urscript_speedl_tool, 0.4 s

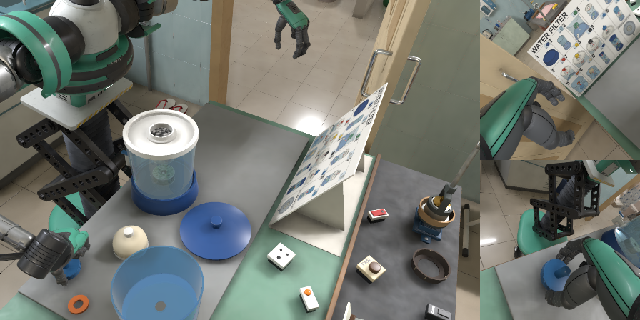R -311 770 473, -1 100 -1, -18 0 98, 56, tips 15 12 124, 23 84 126, 6 84 125, -10 41 65, -21 39 59. L 191 535 1100, 0 100 0, -76 0 65, 54, tips 15 -12 124, 24 -81 125, 6 -81 125, -10 -40 66, -21 -39 60. Base. Camera 800, 6 67 74, 100 -9 0

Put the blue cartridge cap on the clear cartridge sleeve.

speedl(in_tool([0.000, -0.001, 0.006, -0.01, 0.00, 0.00]), a=5) # right
rq_move(115) # right
set_thumb([0.000, 0.005, 0.000]) # right
set_index([0.001, -0.010, 0.000]) # right
set_middle([0.000, -0.012, 0.000]) # right
set_ring([0.000, -0.003, 0.000]) # right
set_little([0.001, 0.000, 0.004]) # right
speedl(in_tool([0.000, 0.000, 0.000, 0.00, 0.00, 0.00]), a=5) # left
rq_move(113) # left
set_thumb([0.000, 0.000, 0.000]) # left
set_index([0.000, 0.000, 0.000]) # left
set_middle([0.000, 0.000, 0.000]) # left
set_ring([0.000, 0.000, 0.000]) # left
set_little([0.000, 0.000, 0.000]) # left
set_base([0.000, 0.000, 0.000])
